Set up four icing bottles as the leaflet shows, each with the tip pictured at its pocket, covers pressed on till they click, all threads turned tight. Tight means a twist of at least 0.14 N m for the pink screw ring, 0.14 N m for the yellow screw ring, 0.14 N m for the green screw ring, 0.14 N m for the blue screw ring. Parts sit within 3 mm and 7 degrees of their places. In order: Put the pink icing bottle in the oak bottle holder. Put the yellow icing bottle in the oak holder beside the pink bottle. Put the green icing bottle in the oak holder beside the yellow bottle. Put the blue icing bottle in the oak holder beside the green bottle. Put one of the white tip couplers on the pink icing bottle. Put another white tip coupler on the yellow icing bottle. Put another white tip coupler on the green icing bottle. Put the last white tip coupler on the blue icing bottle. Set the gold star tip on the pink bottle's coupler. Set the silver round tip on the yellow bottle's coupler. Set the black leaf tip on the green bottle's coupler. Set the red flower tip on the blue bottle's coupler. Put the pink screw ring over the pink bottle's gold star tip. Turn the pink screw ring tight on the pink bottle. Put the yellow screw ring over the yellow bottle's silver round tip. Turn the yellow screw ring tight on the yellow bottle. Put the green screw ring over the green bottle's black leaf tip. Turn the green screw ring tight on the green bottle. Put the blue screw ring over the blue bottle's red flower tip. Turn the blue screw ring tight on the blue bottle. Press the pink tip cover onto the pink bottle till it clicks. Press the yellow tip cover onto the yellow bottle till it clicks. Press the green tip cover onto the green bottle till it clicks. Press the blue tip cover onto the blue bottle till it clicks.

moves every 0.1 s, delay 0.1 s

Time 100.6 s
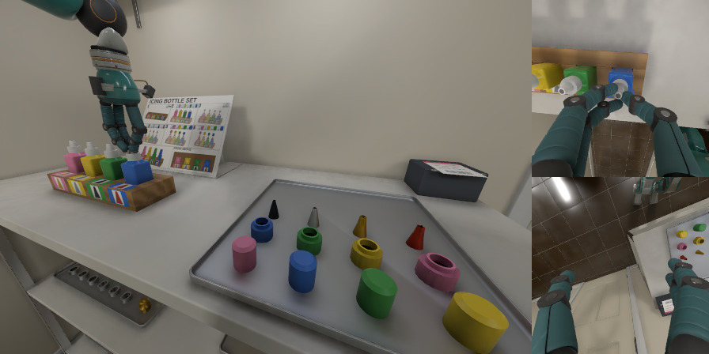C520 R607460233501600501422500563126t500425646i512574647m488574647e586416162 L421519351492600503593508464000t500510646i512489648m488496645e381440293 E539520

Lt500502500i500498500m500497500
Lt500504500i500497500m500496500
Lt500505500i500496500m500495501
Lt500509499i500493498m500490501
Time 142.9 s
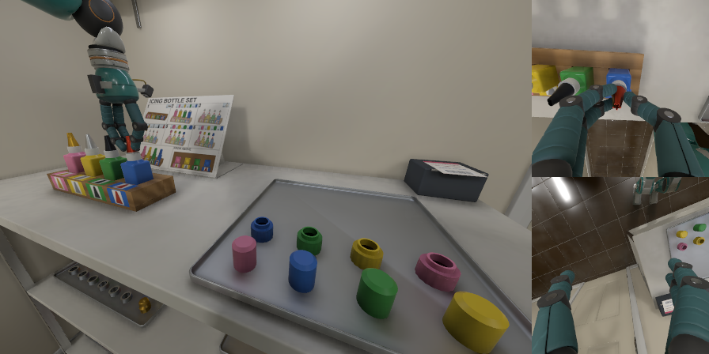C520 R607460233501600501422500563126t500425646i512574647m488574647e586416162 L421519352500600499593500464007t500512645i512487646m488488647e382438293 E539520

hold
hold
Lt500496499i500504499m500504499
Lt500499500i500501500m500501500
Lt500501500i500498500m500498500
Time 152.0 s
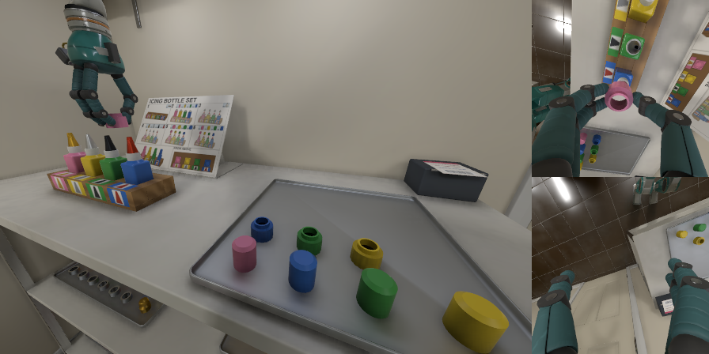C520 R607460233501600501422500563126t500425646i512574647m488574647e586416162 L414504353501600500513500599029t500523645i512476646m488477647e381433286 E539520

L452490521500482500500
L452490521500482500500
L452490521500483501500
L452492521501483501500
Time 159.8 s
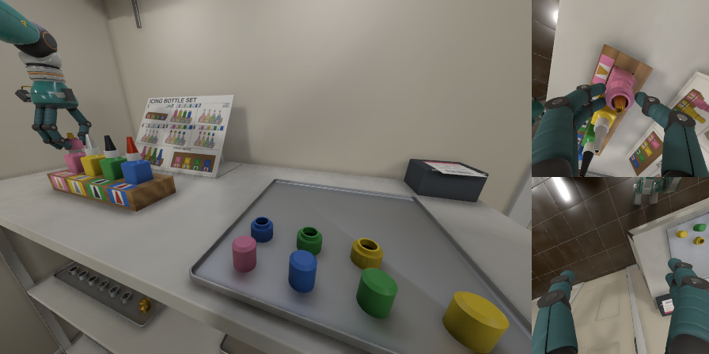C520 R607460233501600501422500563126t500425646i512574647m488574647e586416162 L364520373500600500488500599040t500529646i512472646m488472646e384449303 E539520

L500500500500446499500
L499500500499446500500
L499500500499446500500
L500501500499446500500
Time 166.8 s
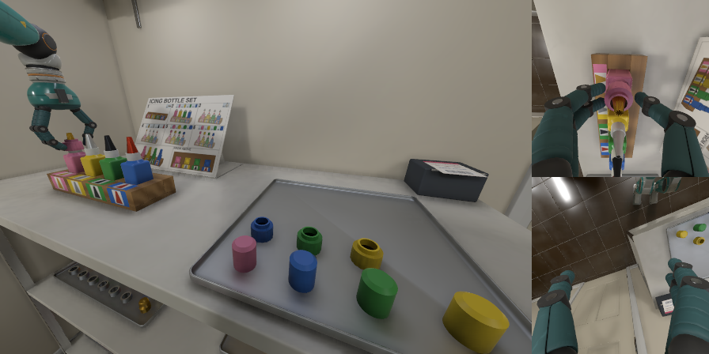C520 R607460233501600501422500563126t500425646i512574647m488574647e586416162 L364521373501600500528499596040t500529646i512472646m488472646e384449302 E539520

L500500500499446499500
L499500500499446499500
L499500500499445500500
L499500500499445500500
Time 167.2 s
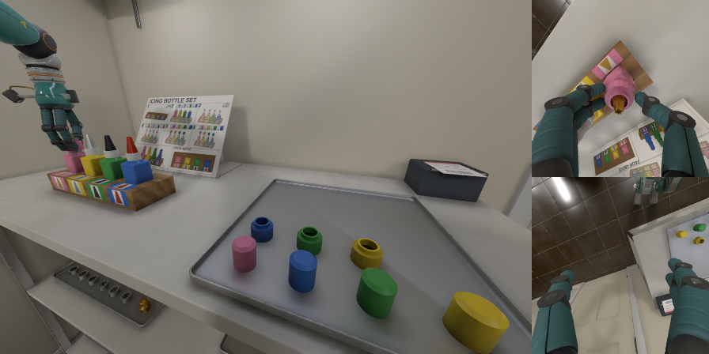C520 R607460233501600501422500563126t500425646i512574647m488574647e586416162 L364521373501600500449500586040t500529646i512472646m488472646e384449303 E539520

L500500500499446499500
L500500500499446499500
L500500500499446500500
L500500500499446500500
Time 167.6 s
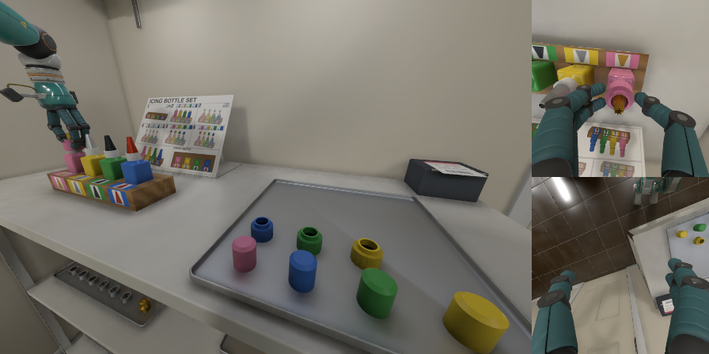C520 R607460233501600501422500563126t500425646i512574647m488574647e586416162 L364521373500600500402500522040t500529646i512472646m488472646e385450303 E539520

L500500499499445500500
L500500499499445499500
L500500500499446499500
L500500500499447500500
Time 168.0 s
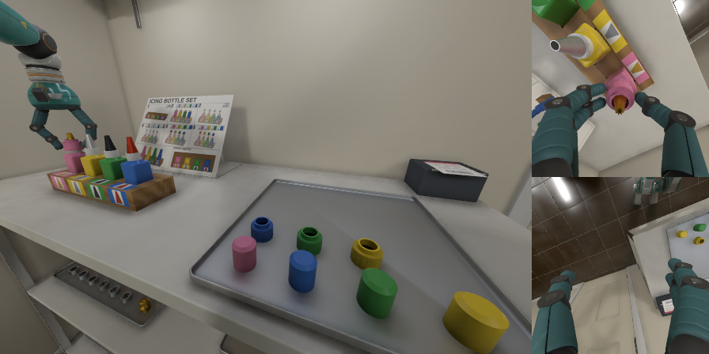C520 R607460233501600501422500563126t500425646i512574647m488574647e586416162 L364521373500600500417500444040t500529646i512472646m488472646e385449303 E539520

L500500500499453500500
L500500500500462500500t500496500i500504500m500504500
L500500499500475500500t500495500i500505500m500505500
L500500499500487500500t500495500
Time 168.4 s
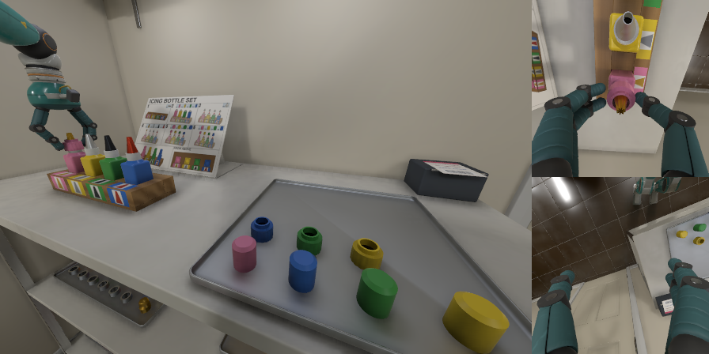C520 R607460233501600501422500563126t500425646i512574647m488574647e586416162 L364521373500600500473500404039t500528646i512472646m488473646e385449303 E539520

Lt500501500i500505500m500505500
L501500500500499500500i500499500m500501500
Lt500493498i500504499m500504499
L500500500500502500500t500484496i500507498m500506498
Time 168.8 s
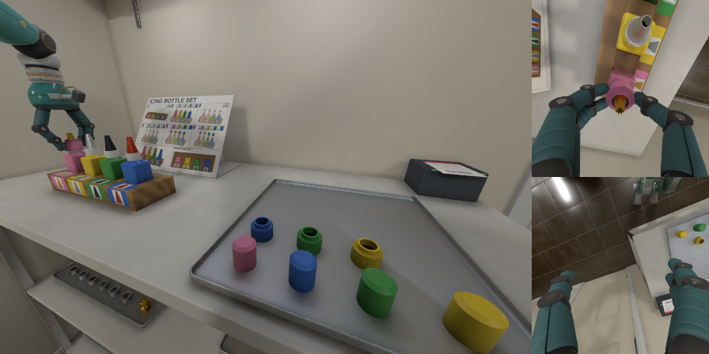C520 R607460233501600501422500563126t500425646i512574647m488574647e586416162 L364521373500600500484500401033t500527646i512476647m488477647e385448302 E539520

L500500501500513500500t500480494i500512497m500511497
L500500501500526500500t500483494i500512496
L500500500501538500500t500484494i500514496m500513496
L500500500501547500500
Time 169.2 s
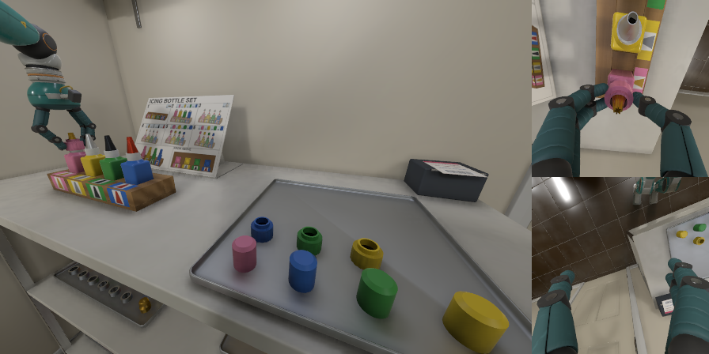C520 R607460233501600501422500563126t500425646i512574647m488574647e586416162 L363521373500600500465500406029t500523645i512476646m488477646e385449303 E539520

L500500500500551500500t500489497i500510498m500509498
L500500501501552500500i500511497m500509497
L500500501501553501500t500487496i500512497m500511497
L500500500501552501500t500485495i500513496m500512497
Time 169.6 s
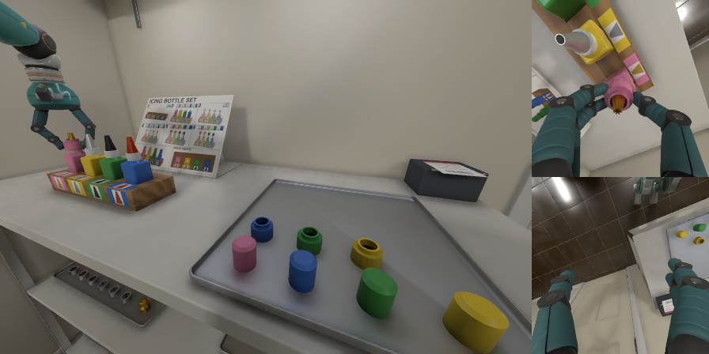C520 R607460233501600501422500563126t500425646i512574647m488574647e586416162 L363521373501600500411501454030t500523645i512476647m488477647e385449303 E539520

L501500500501552500500t500484494i500514496m500512496
L500500500501552500500
L500500500501552501500
L500500500501552501500t500486496i500512497m500510497
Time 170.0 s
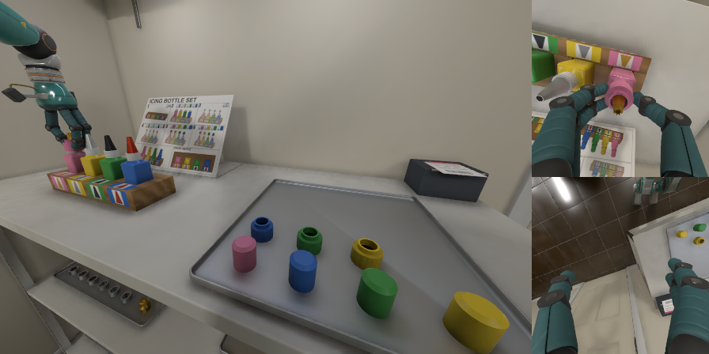C520 R607460233501600501422500563126t500425646i512574647m488574647e586416162 L364521373501600500405501530029t500523645i512476646m488478646e385449303 E539520

L500500500501552501500t500488496i500510497m500509497
L500500500501552500500t500489496m500508497
L500500500501553500500t500487496i500511497m500509498
L500500500501553501500t500485495i500512497m500511497
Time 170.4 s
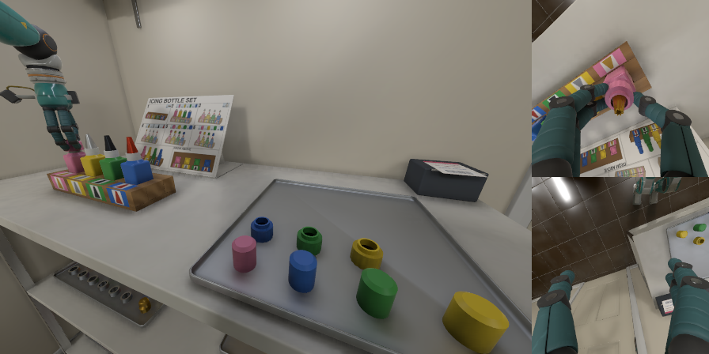C520 R607460233501600501422500563126t500425646i512574647m488574647e586416162 L364522373500600500453500588029t500524646i512476646m488478646e385449303 E539520

L500500500501552501500t500483494i500513496m500512496
L500500500501552500500
L500500501501552500500
L500500501501552500500m500511497
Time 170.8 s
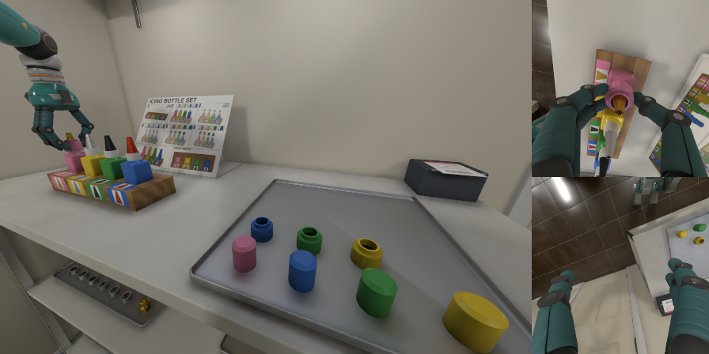C520 R607460233501600501422500563126t500425646i512574647m488574647e586416162 L364522373500600500530500595029t500524645i512477646m488478646e385449303 E539520

L501500500501552500500t500486495i500511497m500509497
L501500500501552500500t500487496i500510497m500508498
L500500500501552500500t500488496
L500500500501552500500t500487495i500511497
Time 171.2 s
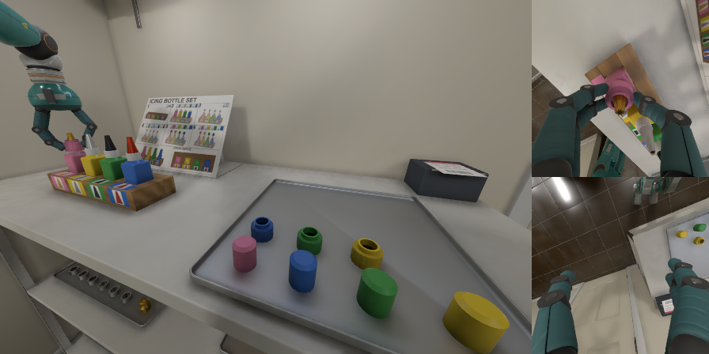C520 R607460233501600501422500563126t500425646i512574647m488574647e586416162 L364522373500600499588500547029t500524645i512477646m488478646e385450303 E539520

L500500500501552500500t500485495i500512497m500510497
L500501500501552500500t500484495m500511497
L500500500501552500500
L500500500501551500500t500484494i500513496
